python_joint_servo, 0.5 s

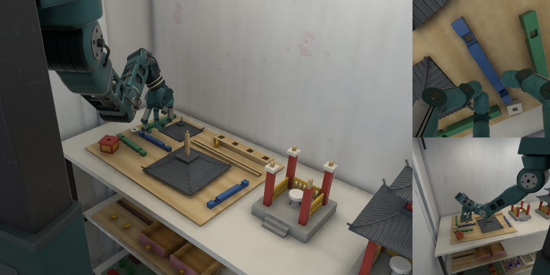R joints -20 40 65 -35 -104 -89, 580 133 75, 4 13 -99, -20 97 12, 19, tips 0 -8 153, 31 18 153, -8 5 153. Torso joints 645. Base. Camera -465 -523 732, 79 36 -50, 42 -91 2
arm.servo_j([-0.347, 0.690, 1.138, -0.603, -1.811, -1.552])
arm.gripper.move(0.019)
arm.move_thumb(0.000, -0.008, 0.153)
arm.move_index(0.031, 0.018, 0.153)
arm.move_middle(-0.008, 0.005, 0.153)
torso.move(0.645)
base.move(0.000, 0.000, 0.000)

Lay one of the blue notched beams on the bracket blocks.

arm.servo_j([-0.348, 0.693, 0.959, -0.581, -1.657, -1.455])
arm.gripper.move(0.018)
arm.move_thumb(0.000, -0.008, 0.152)
arm.move_middle(-0.008, 0.004, 0.153)
